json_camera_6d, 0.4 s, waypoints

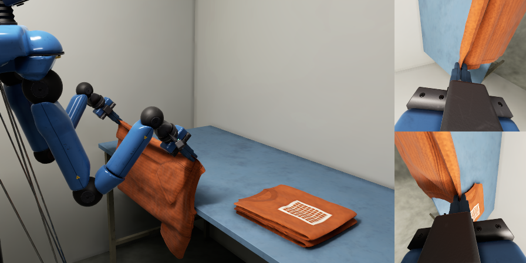R -20 89 1420, 57 59 57, 60 -77 21, 5. L -380 -52 1924, 56 59 57, -60 77 -21, 5. Base. Camera 1435, 1 -97 -26
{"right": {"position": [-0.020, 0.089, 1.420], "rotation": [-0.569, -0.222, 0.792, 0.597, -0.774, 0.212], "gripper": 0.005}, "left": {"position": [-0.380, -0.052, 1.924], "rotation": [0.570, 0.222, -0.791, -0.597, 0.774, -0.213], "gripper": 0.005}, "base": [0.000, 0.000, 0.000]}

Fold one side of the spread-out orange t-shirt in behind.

{"right": {"position": [-0.019, 0.089, 1.420], "rotation": [-0.568, -0.221, 0.793, 0.598, -0.773, 0.213], "gripper": 0.004}, "left": {"position": [-0.379, -0.051, 1.924], "rotation": [0.570, 0.222, -0.791, -0.597, 0.773, -0.213], "gripper": 0.006}, "base": [0.067, 0.000, 0.002]}
